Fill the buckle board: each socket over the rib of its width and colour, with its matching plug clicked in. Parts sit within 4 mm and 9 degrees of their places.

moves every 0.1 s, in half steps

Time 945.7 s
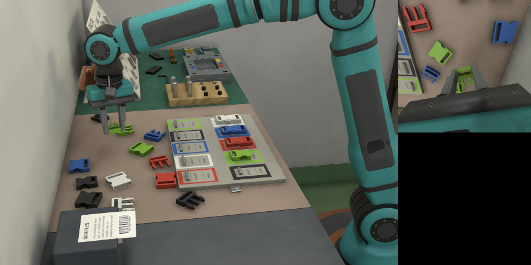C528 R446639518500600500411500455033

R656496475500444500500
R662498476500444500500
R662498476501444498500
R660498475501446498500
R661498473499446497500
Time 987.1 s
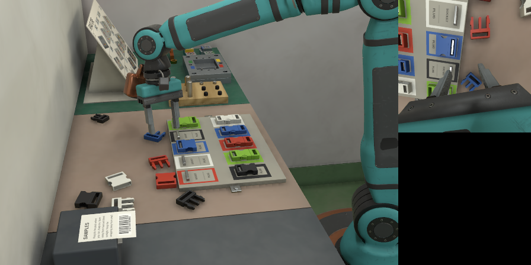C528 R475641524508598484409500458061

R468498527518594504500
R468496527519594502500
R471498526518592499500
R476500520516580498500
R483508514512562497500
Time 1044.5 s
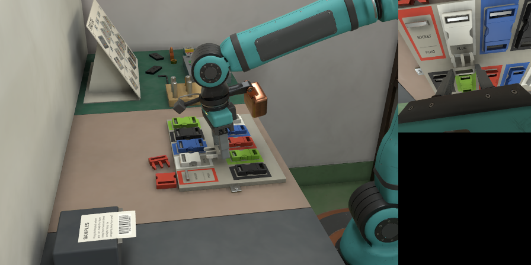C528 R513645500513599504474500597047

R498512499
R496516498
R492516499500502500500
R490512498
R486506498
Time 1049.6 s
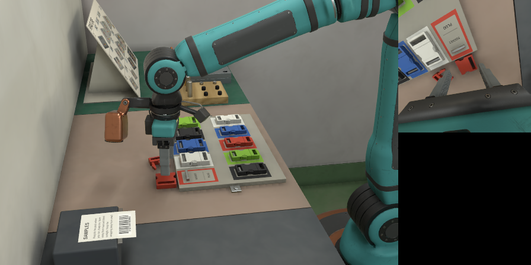C528 R480641478499600500499500400064

R495518496499472497500
R499520497500488500500
hold
hold
R502498501
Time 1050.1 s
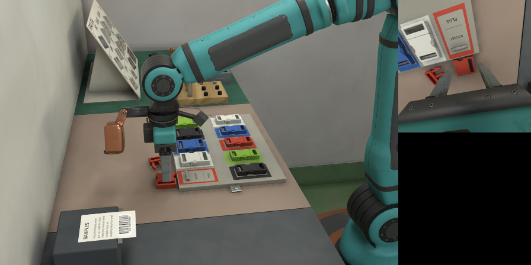C528 R479645478500600500511500401064

hold
hold
R502504501
R500510500
R501522498500498500500
R501532498
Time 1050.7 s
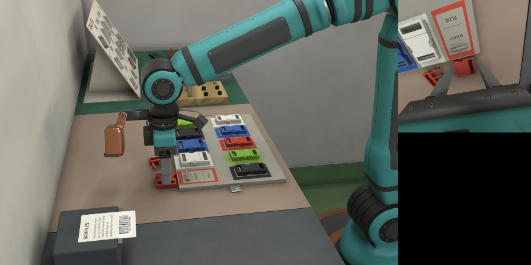C528 R479648478500600500512500401064

R503532499
R502524501
R502512501
R502504501500500500475
hold
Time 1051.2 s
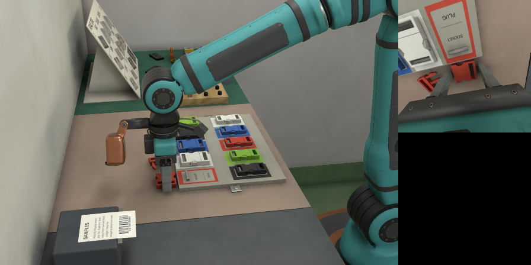C528 R479652478500600500512500401052

hold
hold
R503496499
R503486499
R503472499500502500500
R504448502500506500500
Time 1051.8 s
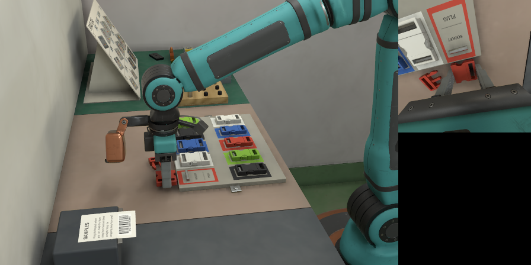C528 R479649477500600500511500401048

R506430501500514500500
R514434502500532500500
R521454503500554500500
R529478504500574500500
R532492506500584500500
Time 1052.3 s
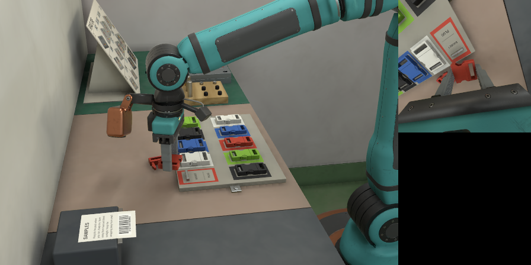C528 R483639478500600500476500403048

R535496505500590500500
R535498505500592500500
R533498504501594498500
R535498505501592498500
R535498505501590498500
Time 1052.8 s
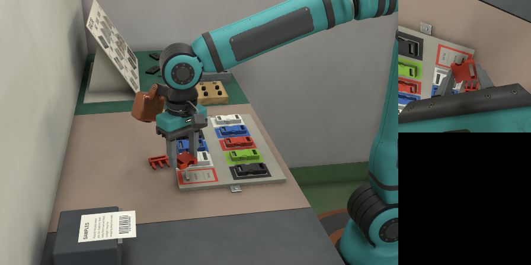C528 R490639479500600500418500443048

R533502504500586500500
R530512502500572500500
R523524502500554500500
R513528501500532500500
R506528501500516500500
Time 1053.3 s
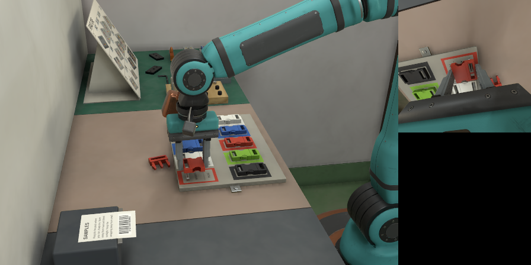C528 R495644480500600500401500484048

R502516501
R502508501
R502500501
hold
hold
R503502499
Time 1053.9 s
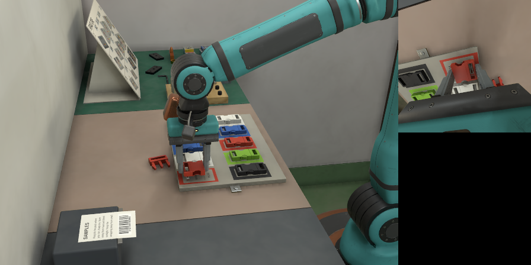C528 R495645480500600500401500486048

R503506499500502500500
R503514499
R503518499
R503516499
R502510501
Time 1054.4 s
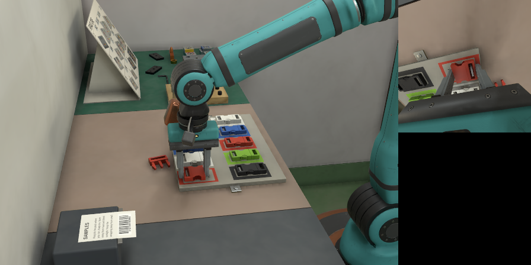C528 R495649480500600500401500486048

R500502500
hold
hold
hold
R502498501500500500511
hold
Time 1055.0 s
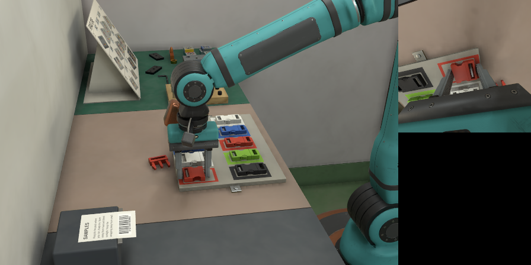C528 R495649480500600500401500486059

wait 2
R503496499
R503484499
R502472501
R499458502500494500500
R498454504500484500491
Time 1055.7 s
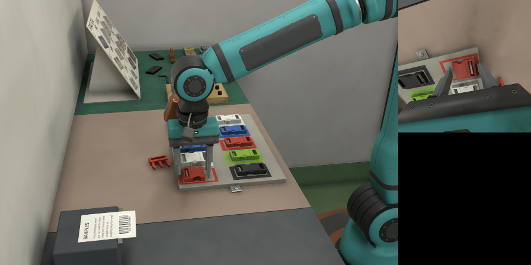C528 R495645480500600500401500486059

R495466506500462500500
R491482509500442500500
R486496516500422500500
R482498521500412500500
R479498522500406500500
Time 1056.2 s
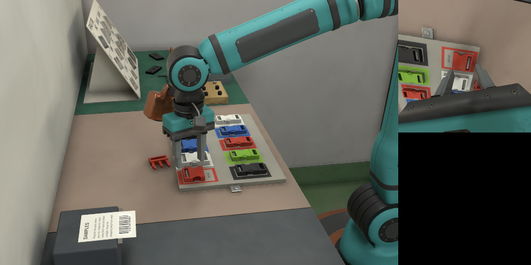C528 R493641482501600500417500444050

R479496523499406502500
R479498523499404502500
R479498523499404502500
R479498523500404500500
R477498523500404500500
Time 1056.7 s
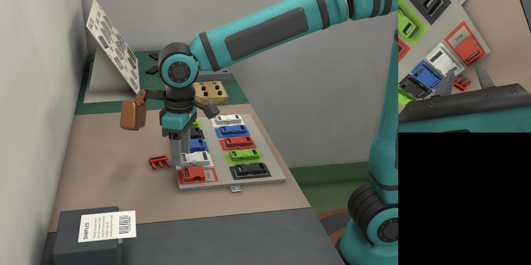C528 R487641487500600500477500403050

R479498523500404500500
R479498523499404502500
R479498523500406500500
R479498523500406500500
R477498523500404500500
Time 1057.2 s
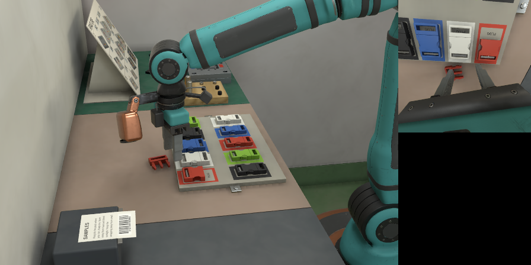C528 R482641492501600500548500412050

R479498523499404502500
R479496523499404502500
R479498522500404500500
R477498523500404500500
R478498521500406500500
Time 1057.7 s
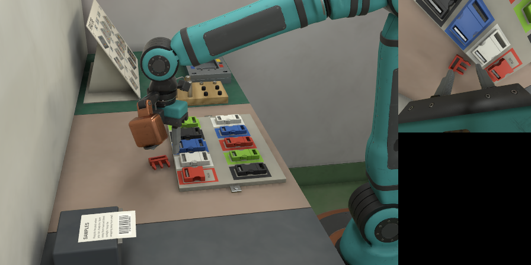C528 R477641497500600500595500469050

R479498522500408500500
R484498517502412501500
R487506514502428501500
R491510509500448500500
R498518505500470500500
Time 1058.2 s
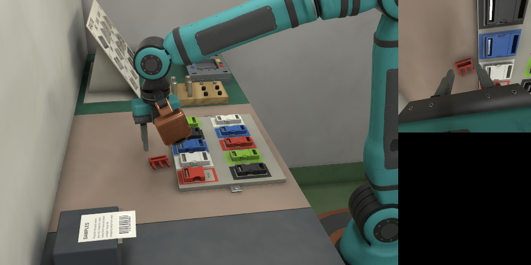C528 R473642501500600500596500529050

R501518503
R503514499
hold
hold
hold
R502502501
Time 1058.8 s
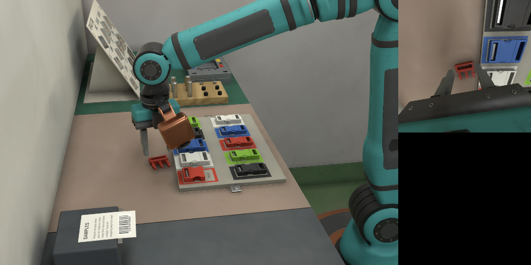C528 R473645501500600500594500534050

R502508501
R501520498
R501530498
R501530498
R503522499
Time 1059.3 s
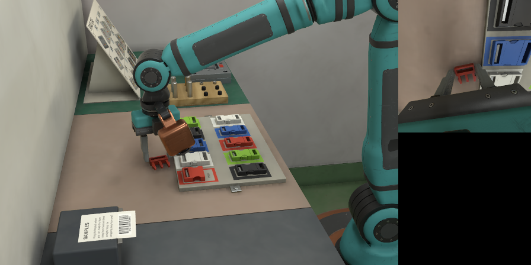C528 R473650501500600500594500534050

R503510499
R503504499500500500481
hold
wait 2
R500498500
R500488500
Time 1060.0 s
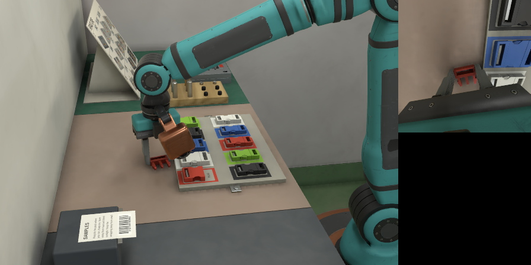C528 R473652501500600500594500534046

R503474499500502500500
R505448498500506500500
R511430496500514500500
R522434490500532500500
R536452483500552500500
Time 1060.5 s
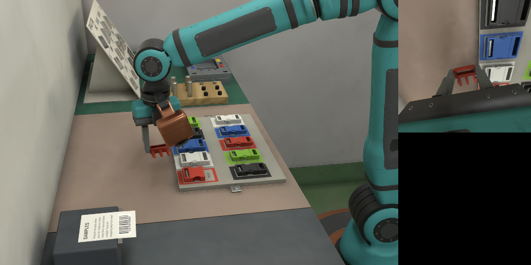C528 R474642501500600500596500526046

R554476476500570500500
R568490469500582500500
R580496463500588500500
R585496461500592500500
R587498462500592500500
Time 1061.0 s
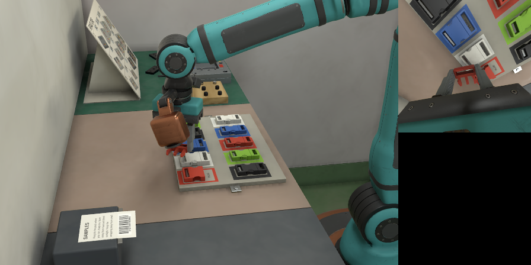C528 R488639494500600500594500466046

R588498460500592500500
R587498462500592500500
R585498461500592500500
R576498466499590502500
R567502468499584502500
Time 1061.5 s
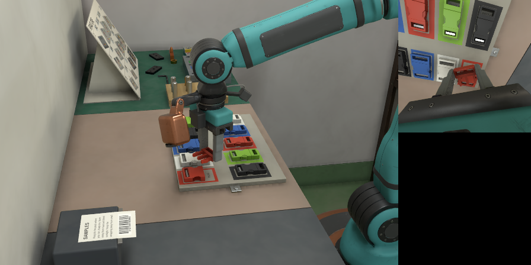C528 R507639486500600500549500413046

R552514477500568500500
R535524485498550499500
R518530493498530499500
R508526497
R504516500
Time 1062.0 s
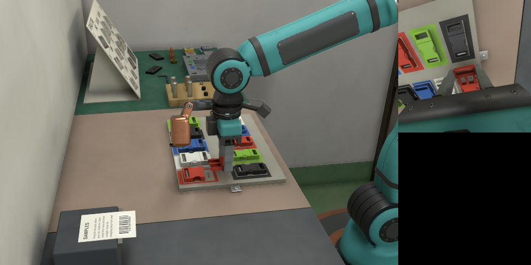C528 R514644482500600500514499401046

hold
hold
hold
R501502498
R501506498
R498512499502500501500
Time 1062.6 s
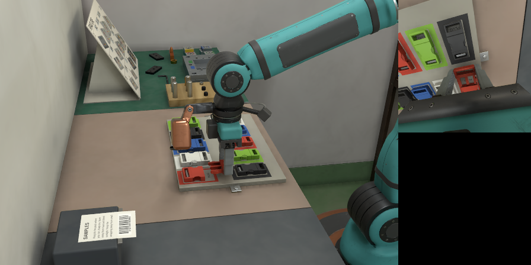C528 R515646482500600500514500401046

R496516500
R494514499
R490512498
R487506499
R484502497
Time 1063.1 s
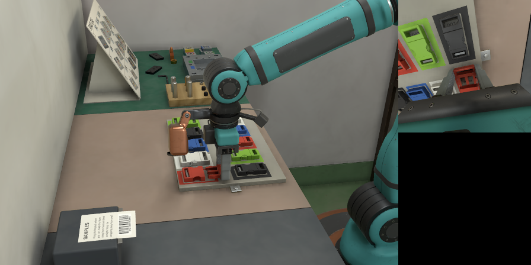C528 R513649482500600500514500401046

R477498497
R473498497
R469498497
R469498495
R471498496500500500500
